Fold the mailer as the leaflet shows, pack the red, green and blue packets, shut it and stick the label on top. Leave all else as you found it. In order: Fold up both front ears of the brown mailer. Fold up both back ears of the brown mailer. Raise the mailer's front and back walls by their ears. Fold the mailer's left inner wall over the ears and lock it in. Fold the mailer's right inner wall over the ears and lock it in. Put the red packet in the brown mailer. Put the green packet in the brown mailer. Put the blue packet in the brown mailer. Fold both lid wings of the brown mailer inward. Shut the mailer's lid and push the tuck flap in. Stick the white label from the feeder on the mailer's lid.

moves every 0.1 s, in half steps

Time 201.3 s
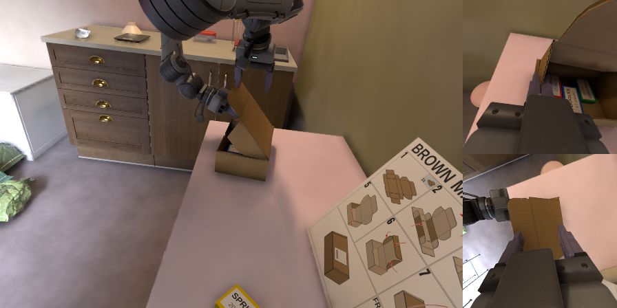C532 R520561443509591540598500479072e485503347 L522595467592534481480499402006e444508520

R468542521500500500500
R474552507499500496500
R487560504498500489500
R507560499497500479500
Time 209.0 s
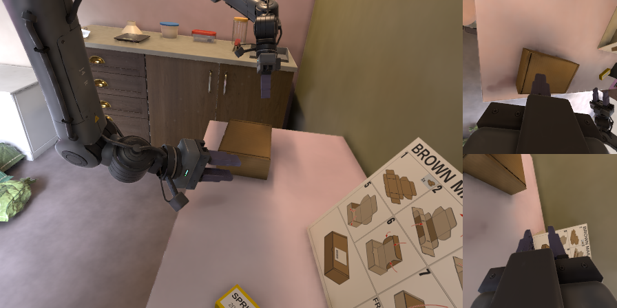C532 R509586374589527538530405496033e447494332 L534577467510591461498461408000e486502559

B500491500
B500482500
B499472500
B499462500
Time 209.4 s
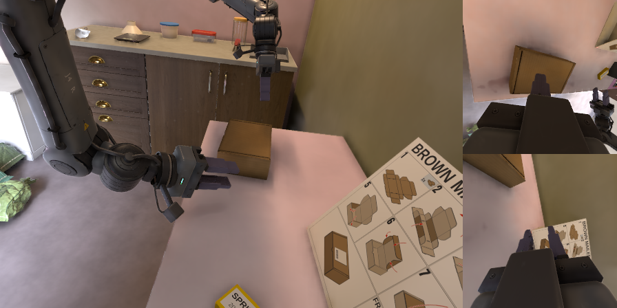C532 R507586366589527538530405496033e446494325 L533577458510591461498461408000e485502552

B500454500
B500448500
B499443500
B499438500
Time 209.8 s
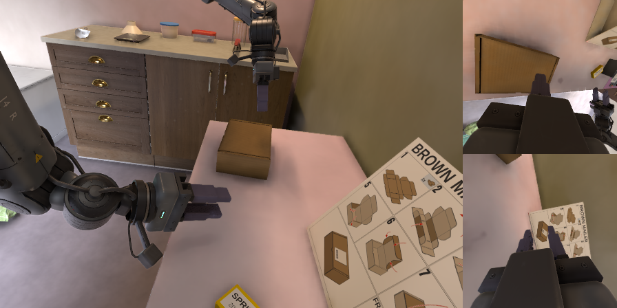C532 R503586342589527538530405496033e442494303 L528577435510591461498461408000e480502530

B499434500
B499433500
B499433500
B499435500
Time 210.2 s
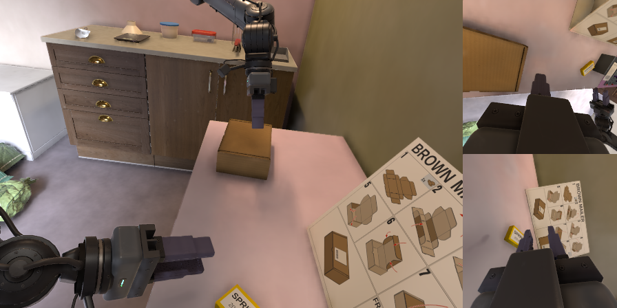C532 R498586316589527538530405496033e436494274 L523577409510591460498460408000e475502501

B500437500
B500441500
B499446500
B499452500
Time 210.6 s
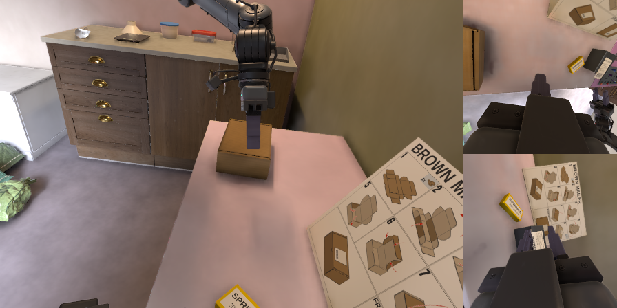C532 R493586290589527538530405496033e431494248 L518577382510591460498460408000e470502475

B500460500
B500468500
B500477500
B500487500
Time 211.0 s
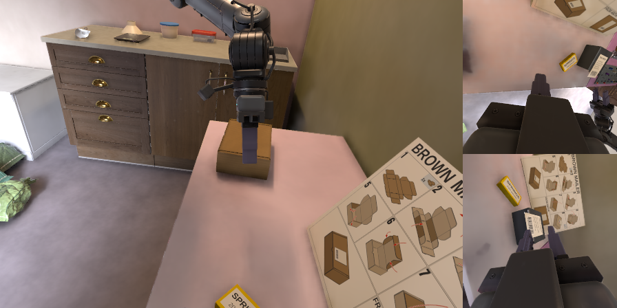C532 R490586274588527538530405496033e429494233 L515577367510591460498460408000e467502460

hold
hold
hold
hold
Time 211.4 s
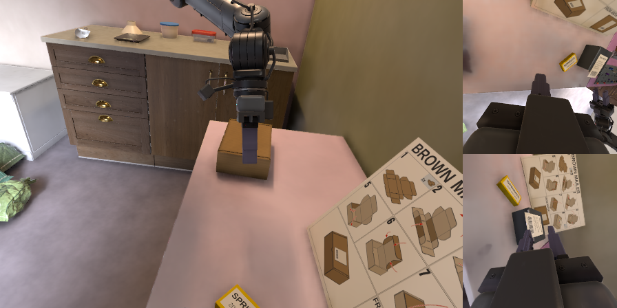C532 R490586275589527538530405496033e428494232 L516577367510591461498461408000e467502460

hold
hold
R517534506499500493500
R533564513499500487500
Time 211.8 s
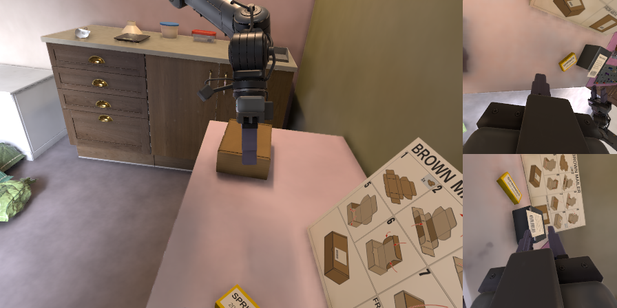C532 R493591275589524538527404496033e429498236 L515577366510591460498460408000e467502460

R539558524500502489500e501568599
R537538517499502493500e507544572
R538518512e516520535
R539504513
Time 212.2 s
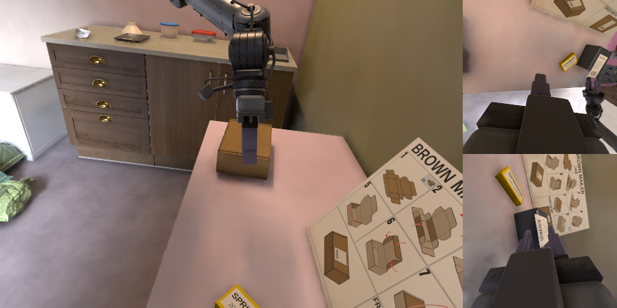C532 R501597279591519538522403496033e431508253 L516577367510591461498461408000e467502460

R527500508
hold
hold
R499498501500500500466
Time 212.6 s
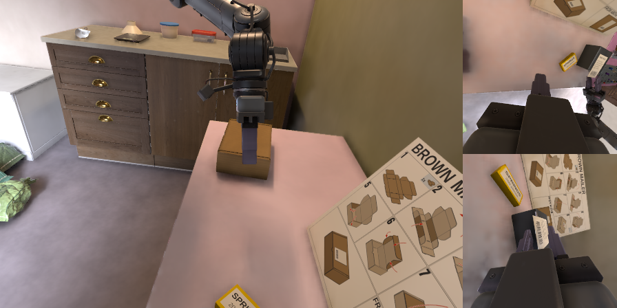C532 R503597280591520537522403497033e432508252 L515577367510591460498461408000e467502459

hold
R500500500
hold
hold
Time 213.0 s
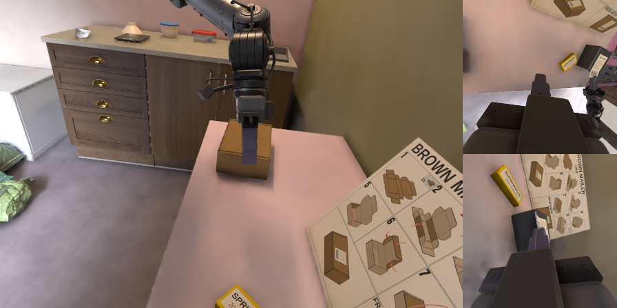C532 R503597280591519537522403497000e432508252 L515577367510591460498461408000e467502459

hold
hold
hold
R496480501500500497500
R491458505499500496500
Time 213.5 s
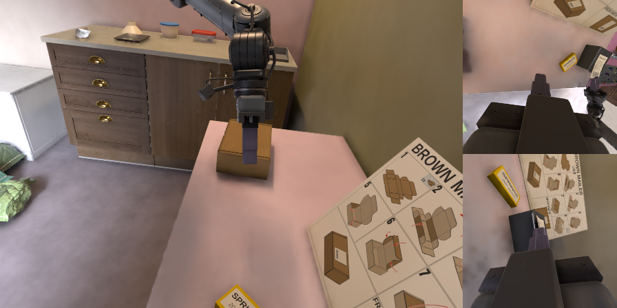C532 R503594280591518537521402497000e432507250 L516577367510591461498461408000e467502459

R486444521499500493500
R491440541499500490500
R505462577499500490500
R520488604
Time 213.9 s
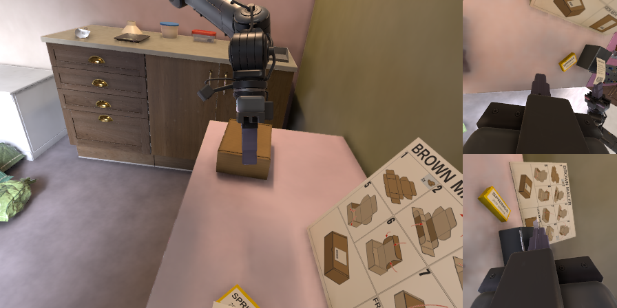C532 R502585289592514537515401498000e431503244 L515577367510591460498460408000e467502459

R526502620
R528504616e525532553
R526504614500498500500
R525502607
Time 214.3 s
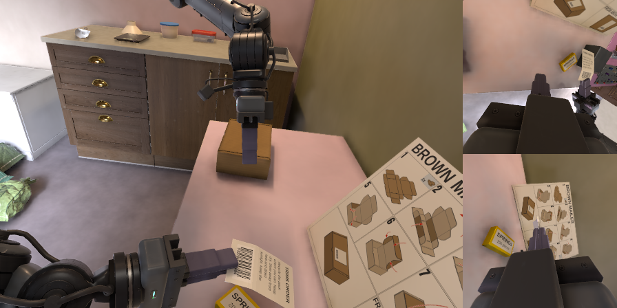C532 R509585318592512537514401498000e435510256 L516577367510591461498461408000e467502459

R513502567
R503502521499500499500
hold
hold
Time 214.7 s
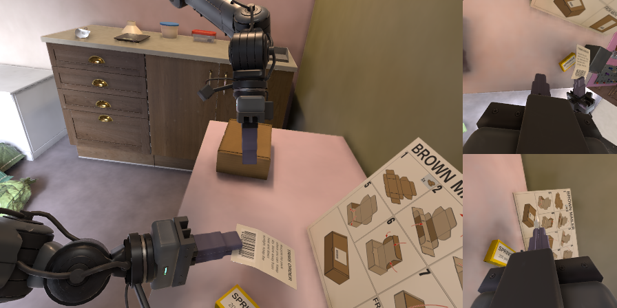C532 R510586324592512537514401499000e436513261 L515577367510591460498461408000e467502459

B500501500
B499505500
B498512500
B496521500
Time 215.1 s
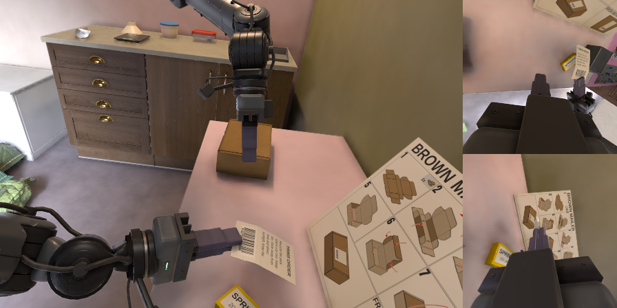C532 R510586327592512537514401499000e436513264 L515577370510591460498460408000e467502462

B494531500
B492539499
B491545499
B490551499
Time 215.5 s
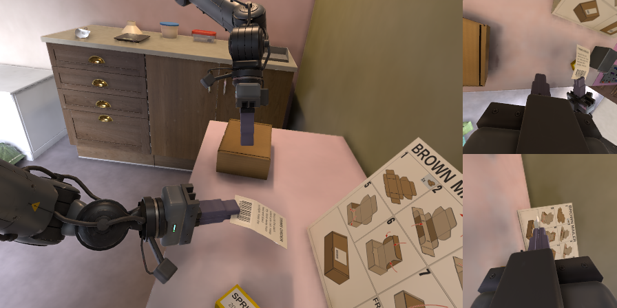C532 R509586345592512537514401499000e436513280 L515577388510591461498461408000e467502478

B490557499
B489561499
B488564500
B487566500
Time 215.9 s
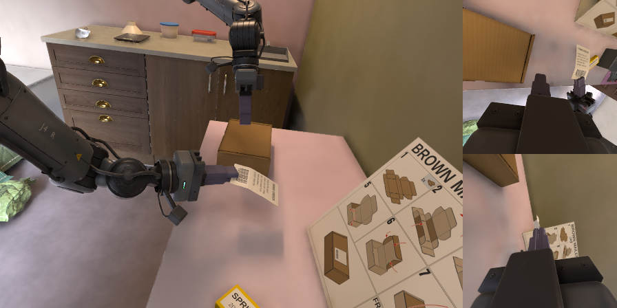C532 R509586373592512537514401498000e435513307 L515577416510591460497461408000e467502505

B487567499
B487567499
B487565499
B488562499
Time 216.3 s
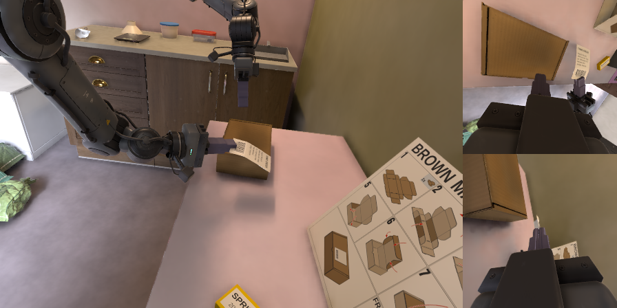C532 R509586403592512537514401498000e435513338 L515577446510591461497461408000e467502536

B489559499
B490554499
B491548500
B492541500
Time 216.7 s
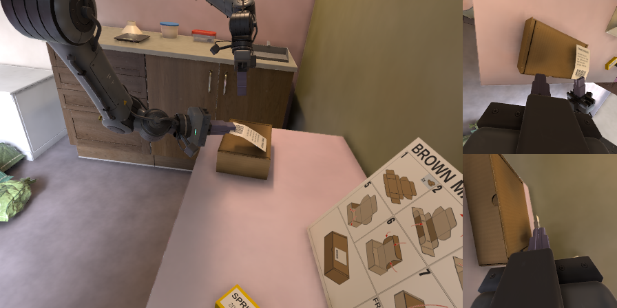C532 R509586427592512537514401498000e434513362 L515577470510591460497461408000e467502560

B493534499
B495526499
B497518500
B498509500
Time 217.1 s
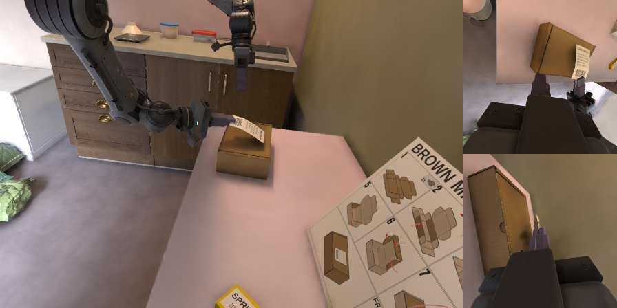C532 R509586437592512536514401498000e434513375 L515577480510591460497461408000e467502573

hold
hold
hold
hold
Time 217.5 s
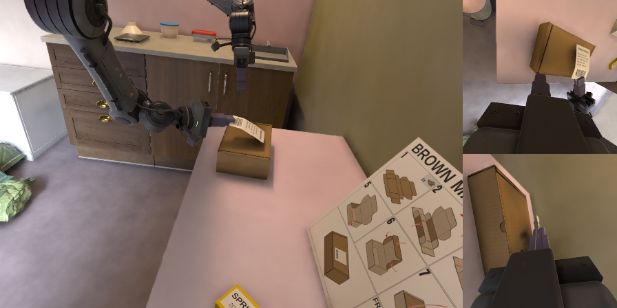C532 R508586437592512536514401498000e434513375 L514577480510591460497460408000e467502573

hold
hold
R503522500501500504500 L516514458501504501500
R506544503502500509500 L531528415501508504500
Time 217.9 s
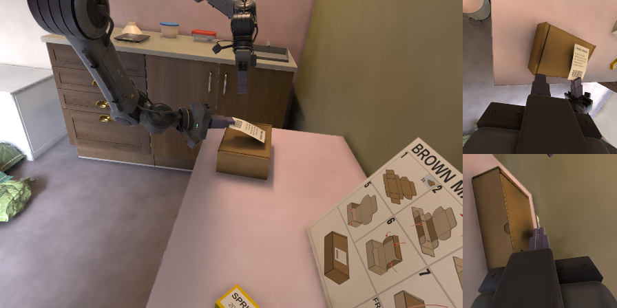C532 R508588438592513537515401498000e434513377 L515578477509592461496461408000e469504570

R506548497501500507500 L537532395501510504500
R501542499500500506500 L535532400501510504500
R499524501500500503500 L534532404501508504500
L535532402503508503500
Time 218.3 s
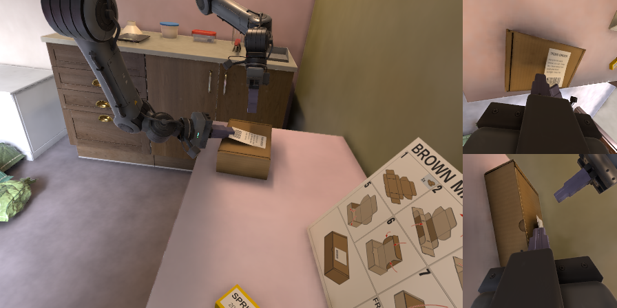C532 R509596437592516537519402497000e435515384 L524586452502592461490462408000e480513547

L535530402503508503500
L534530407501508504500
L521534432501506504500
L510538461501504501500
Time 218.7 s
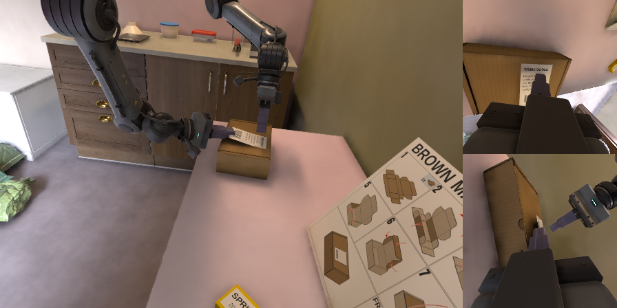C532 R509596437592516537519402497000e435515384 L530594434497593463486463408000e490514526

L499542482
R500500503500500500510 L498538489
R500500500500500500509 L497524494
hold
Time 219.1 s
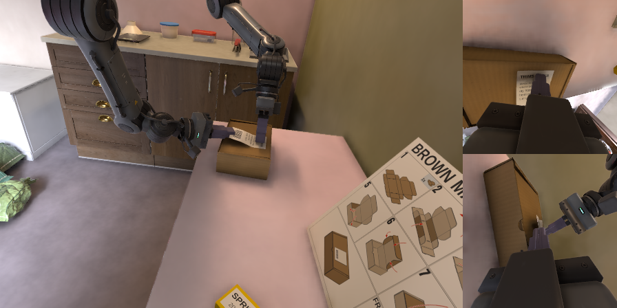C532 R509596437592516536519402497000e435515384 L530600432497593463485463408000e492513521

hold
hold
hold
hold
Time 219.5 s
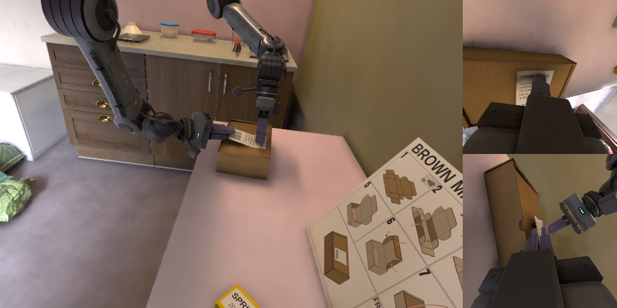C532 R509596437592516537519402497008e435515384 L530600432497593463485463408000e492513521

hold
hold
hold
R496500496
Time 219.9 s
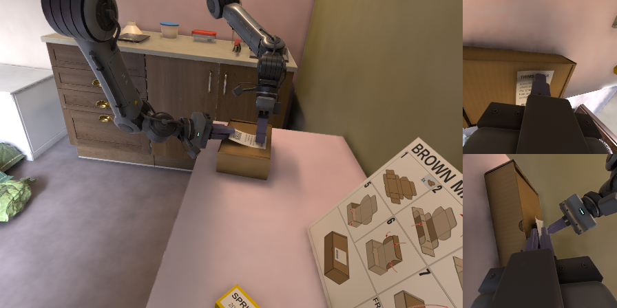C532 R509596437592516537519402497008e435515384 L530600432497593463485463408000e492513521

R475498488499500499500
R446494476500500497500 L499504499
R416488468 L497494500
R401480460 L490482501e498502515
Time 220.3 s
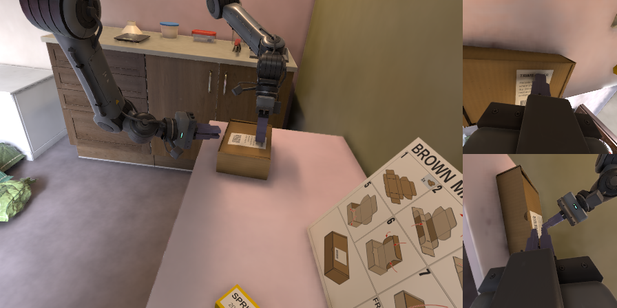C532 R495594432592515537518402497008e428514381 L530598432497593463486463408000e492513521

R394478456 L462484505e482506528
R398478457499500499540 L439496510
R411474454500500497540e439466469 L451514509
R427468445501500499540e438462459 L483524502
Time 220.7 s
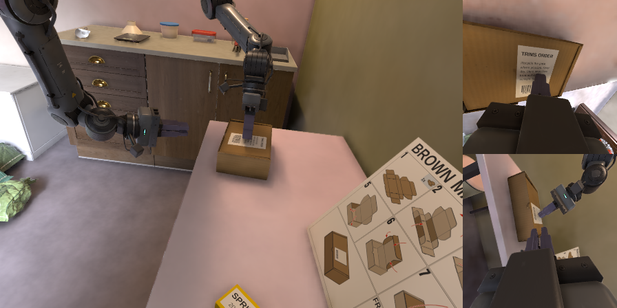C532 R474588422592515537517402497008e415508373 L520599434497593463486463408000e487515527

R438466438500500500540e444456457 L503518497
R441468445500500500540e456462464 L501504499
R460480469501500499540 L497492503
R488494490501500499535 L490480504
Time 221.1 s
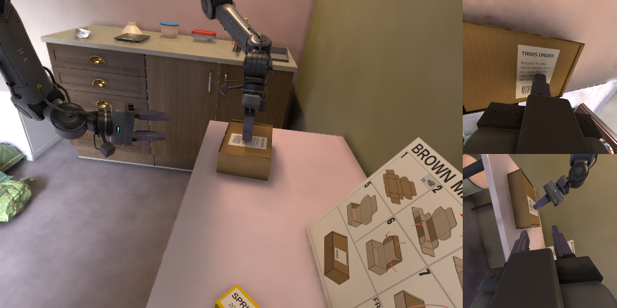C532 R464583412592515537517402497048e406500365 L520599433497593463486463408000e487515526

L466482507
L440496509
R499500501 L452514506
L484524504
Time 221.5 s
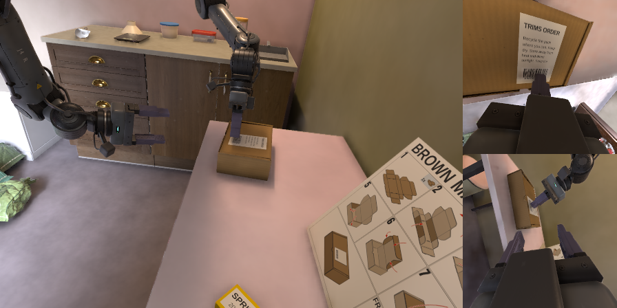C532 R464583412592515537517402497070e406500365 L511599435497593463486463408000e481516531

L503518500
hold
hold
hold
L506456519500500500540
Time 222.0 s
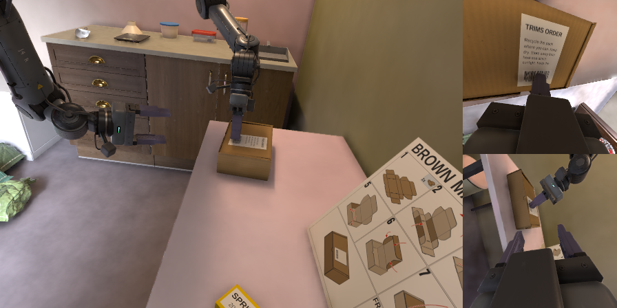C532 R464583412592515537517402497070e406500366 L511600435498593463486463408000e481516531

L517412542501500499540e491496549
L530404571502498496540e492492559
L539412587503498494540e492490562
L541418595503500494540e496488555
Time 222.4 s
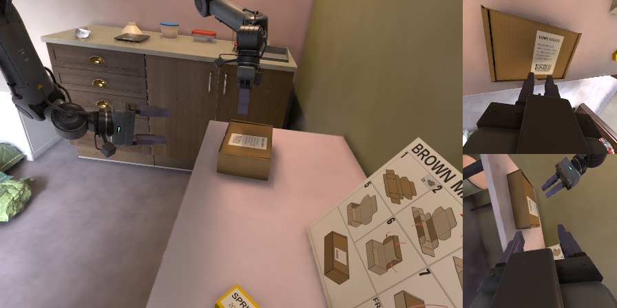C532 R464583412592515537517402497070e406500365 L515583446500593463486463408025e479514543

L539426589503500494538e502488547
L524454556
L509484522501500499500
L501498501
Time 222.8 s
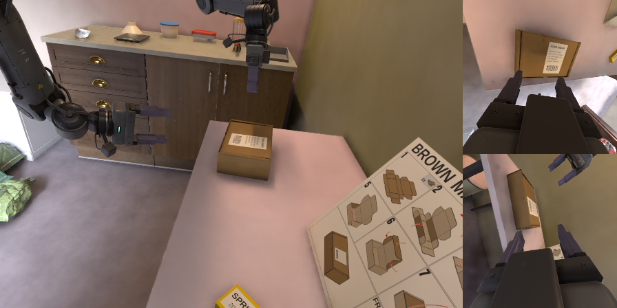C532 R464583413592515537517402497070e406500365 L522571461503593464485465407070e479513549

hold
hold
hold
L501500499
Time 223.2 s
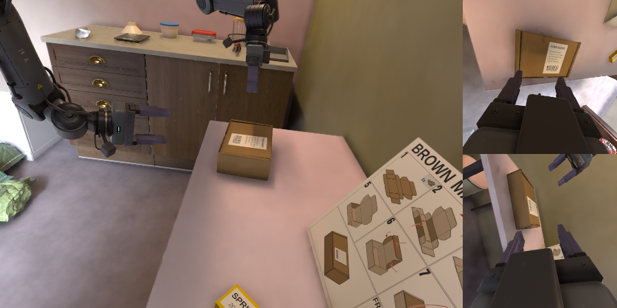C532 R464583412592515537517402497070e406500365 L522571461503593465485466407070e479513549

L501498499
hold
hold
hold
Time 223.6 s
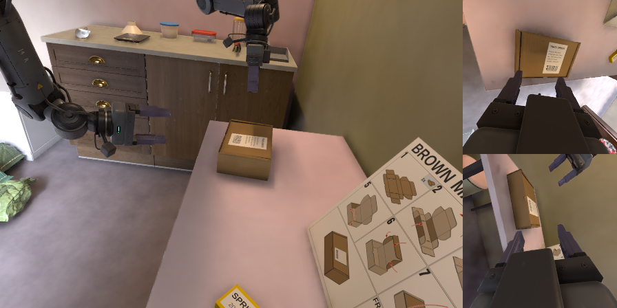C532 R464583412592515537517402497070e406500365 L522570461503594465485466407070e480513549

hold
hold
hold
hold
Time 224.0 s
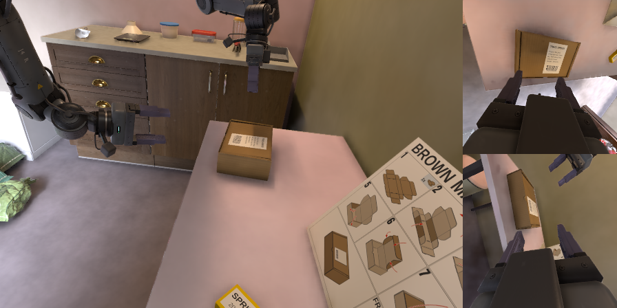C532 R464583412592515537517402497070e406500365 L522570461503594465485466407070e480513549

hold
hold
hold
hold
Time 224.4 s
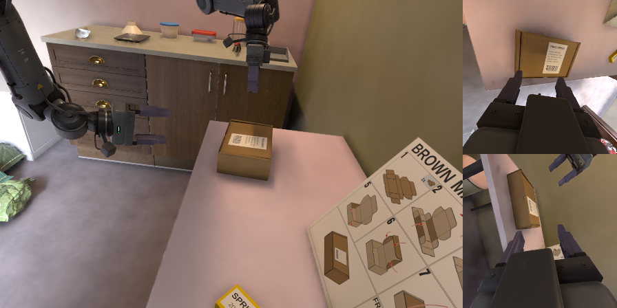C532 R464583412592515537517402497070e406500365 L522570461503594465485466407070e480513549

done
